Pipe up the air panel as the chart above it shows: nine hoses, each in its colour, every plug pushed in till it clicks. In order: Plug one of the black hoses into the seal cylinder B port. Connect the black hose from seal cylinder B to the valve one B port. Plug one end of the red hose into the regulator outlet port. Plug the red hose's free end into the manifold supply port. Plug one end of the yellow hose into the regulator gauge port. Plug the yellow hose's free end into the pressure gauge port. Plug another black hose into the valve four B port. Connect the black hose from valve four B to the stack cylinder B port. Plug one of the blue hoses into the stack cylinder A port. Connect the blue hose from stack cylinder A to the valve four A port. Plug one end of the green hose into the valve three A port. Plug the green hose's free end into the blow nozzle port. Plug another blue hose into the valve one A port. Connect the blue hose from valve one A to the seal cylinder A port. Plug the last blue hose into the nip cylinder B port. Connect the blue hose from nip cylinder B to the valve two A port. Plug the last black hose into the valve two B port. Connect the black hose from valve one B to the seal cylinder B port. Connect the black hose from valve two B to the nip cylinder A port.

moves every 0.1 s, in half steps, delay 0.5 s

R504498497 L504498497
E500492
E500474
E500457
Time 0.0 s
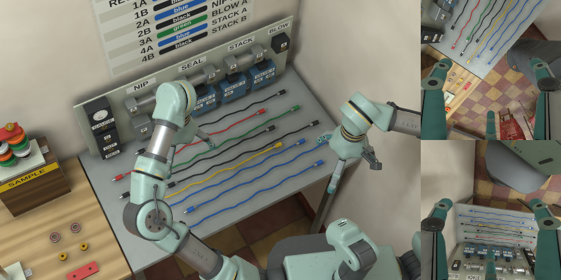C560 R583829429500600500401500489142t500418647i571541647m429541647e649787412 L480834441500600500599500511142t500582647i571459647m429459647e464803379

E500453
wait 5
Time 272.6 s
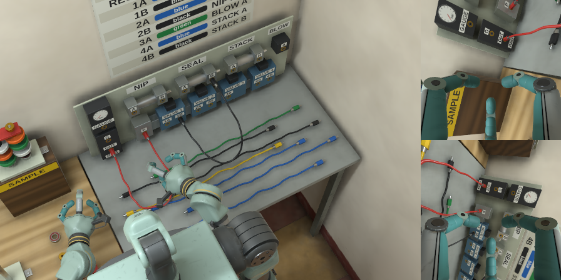C560 R460887457439542567498415552042t500471632i525514632m475514632e533897369 L398905439487523596578562496042t500529632i525486632m475485632e380885318

L536500505517532498500
L545500505522538498500
L551502506523544499500
L553504507523546499500
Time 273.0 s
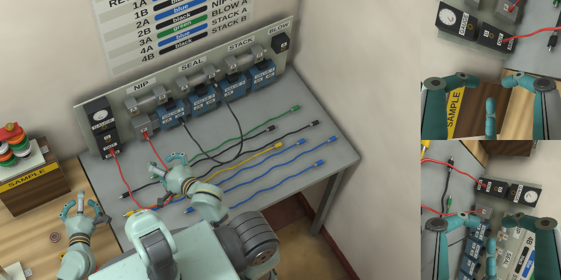C560 R460887458439542567498415552042t500471632i525514632m475514632e533897369 L400905439489521597578562495042t500529632i525486632m475485632e380885317

L554506505523548499500e602544508
L554506505523548499500e589534528
L554504505524548497500
L554502508526548498500
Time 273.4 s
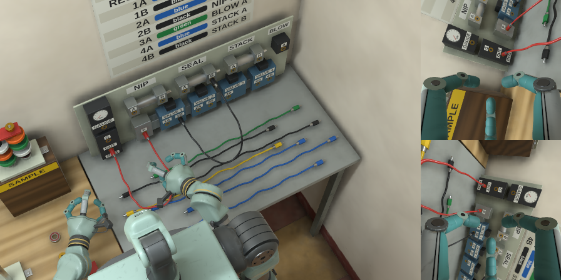C560 R460887458439542567498415552042t500471632i525514632m475514632e533897369 L405904440506512599577562488042t500529632i525486632m475485632e381886316

L554500508526548498500
L554500508526546498500
L553498507525546500500e509492586
L554500508524544501500e516490594
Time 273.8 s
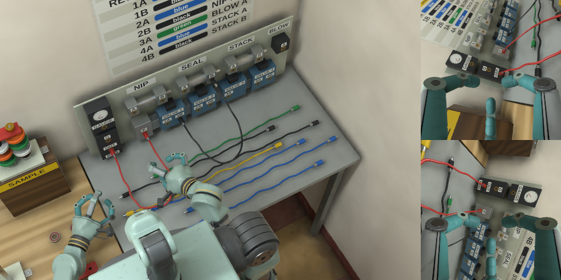C560 R460887458439542567498415552042t500471632i525514632m475514632e533897369 L414906442531499595574563476042t500529632i525486632m475485632e396893316

L556504505520542506500e521488590
L557510503514538512500
L558516497507530522500
L558520492502522530500
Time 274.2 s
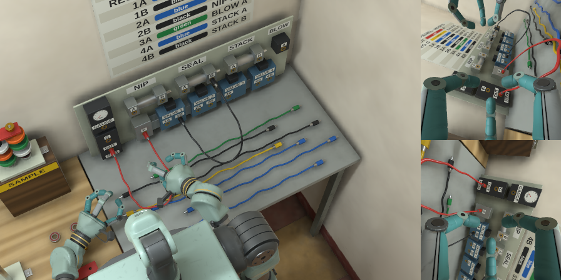C560 R460887458439542567498415552042t500471632i525514632m475514632e533897369 L423906443554486583567566467042t500529632i525486632m475485632e401894326

L561526487498514539500
L560530484495508545500
L561534482492504550500
L559532481491502552500
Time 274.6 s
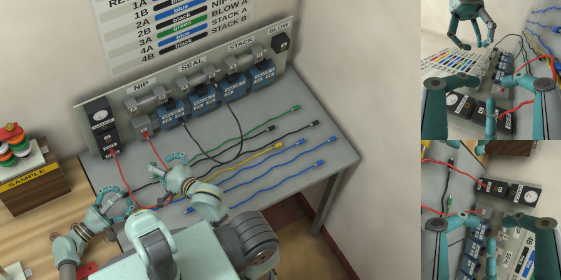C560 R460887458439542567498415552042t500471632i525514632m475514632e533897369 L433907444572480567557572461042t500529632i525486632m475485632e404892339

L554532483488502553500
L546528486487502552500
L529522488483502550500
L514516491480504546500
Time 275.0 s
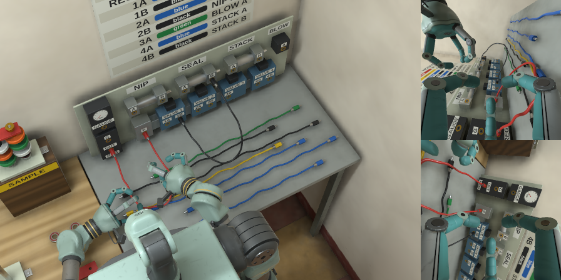C560 R460887458439542567498415552042t500471632i525514632m475514632e533897369 L443912442579497561537581456042t500529632i525486632m475485632e404892340

L497512494477504544500
L486510497474504545500
L477508497472504544500
L473506500471502546500e470472550
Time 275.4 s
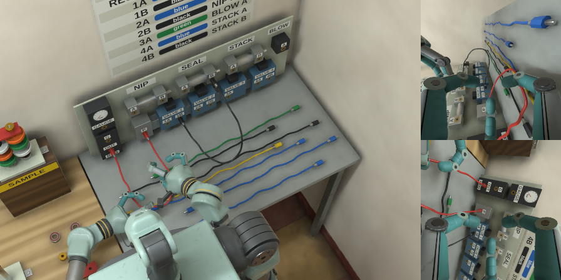C560 R460887458439542567498415552042t500471632i525514632m475514632e533897369 L451918440577523559513585450042t500529632i525486632m475485632e401892336

L470506500470502545500e478472556
L470506500470502545500
L472504501471502543500
L471506499471504543500
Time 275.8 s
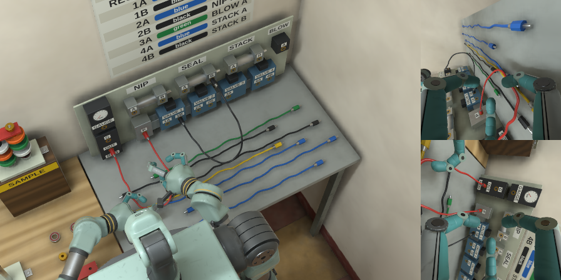C560 R460887458439542567498415552042t500471632i525514632m475514632e533897369 L451921439570549553491579439042t500529632i525486632m475485632e394889339

L473506500471504543500
L471506499470504545500
L472506501470502545500
L472506501471502543500
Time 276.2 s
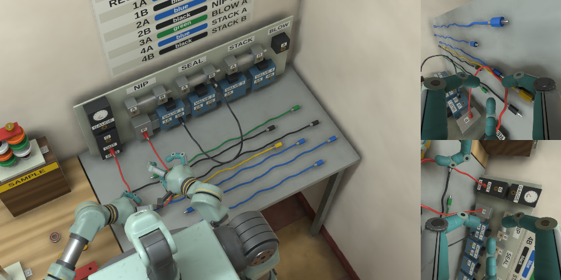C560 R460887458439542567498415552042t500471632i525514632m475514632e533897369 L447923439557570543474566429042t500529632i525486632m475485632e389885347

L475506500471502543500
L475506500472504542500
L478504500473504538500
L480504499478504534500
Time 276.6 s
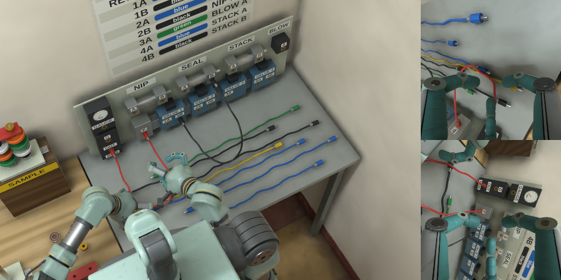C560 R460887458439542567498415552042t500471632i525514632m475514632e533897369 L442925438539587529459545421042t500529632i525486632m475485632e388879358

L485502499484502526500
L489502499488502519500
hold
hold
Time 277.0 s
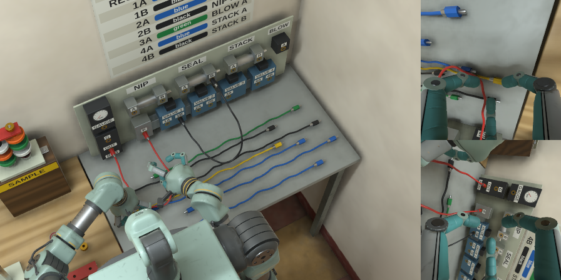C560 R460887458439542567498415552042t500471632i525514632m475514632e533897369 L436928438514598512449518416042t500529632i525486632m475485632e391873370

hold
L499496497
hold
hold
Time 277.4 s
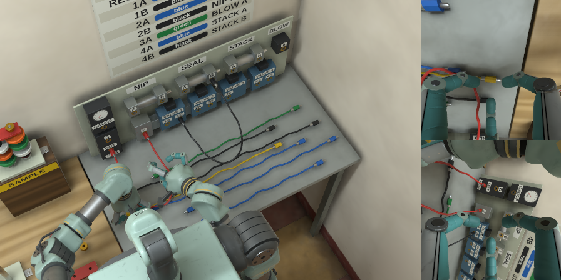C560 R460887458439542567499415552042t500471632i525514632m475514632e533897369 L433928438500600502446502416042t500529632i525486632m475485632e395869377

R498494490503498504500t500506500i496498500m504498500 L499508497500502500500
R499490481504494509500 L497520496500506500500
R496484464508488515500i496498500 L496536495500512500500
R495480453510482523500t500499500i499500500m500499500 L497546494500516500500
R494474438514476530500t500501499i496498498m503498499 L496546495502514501500
R491470430515472535500t500501500i499499500m502499500 L497540496502510501500
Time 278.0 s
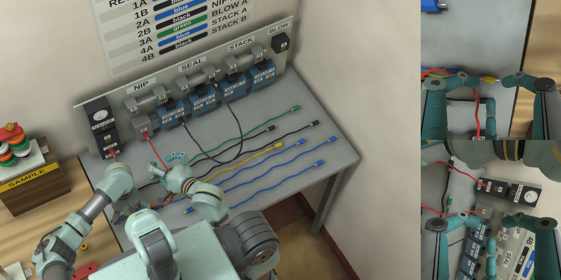C560 R460887458439542567499415552042t500471632i525514632m475514632e533897369 L433929438499600501446501416042t500529632i525486632m475485632e396868378

R490470425516470538500t500502499i496497498m504498498 L499528497502506501500
R490472425516470538500t500501501i500500501m501500501 L499518497t500496500i497502500m503502500
R490480434515474535500t500502499i496498499m504498499 L501510498t500488500i490506500m510506500
R489490447514478530500t500500501i501501502m499500502 L497504501500500500500t500488500m510506500
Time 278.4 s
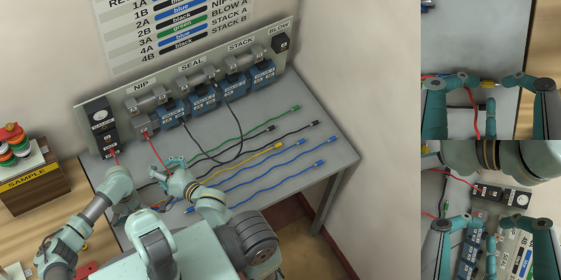C560 R459885453431534564503413549033t500476632i521512632m478512632e538897366 L432934438499600501441501419042t500529632i525486632m475485632e397869377

R489502465509484521500i501501501 L496500503t500490500i490506500m510506500
R489508478506490514500m498501501 L495498504t500492500i490505500m510505500
R492508489 L495500504t500498500i499500500m501500499
Ri501500500 L495502504t500502498i496501497m504502496
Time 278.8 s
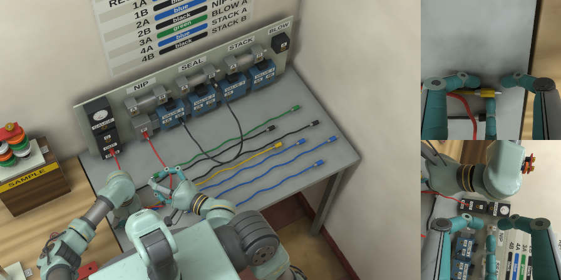C560 R457880441417513554513411543028t500478632i518511632m481511632e553892363 L432939438499600502438501421039t500527632i524486632m476486632e398871376

Lt500499495i491503493m509505492
L496502503t500496495i488505492m512507491
hold
Lt500496498i490503494
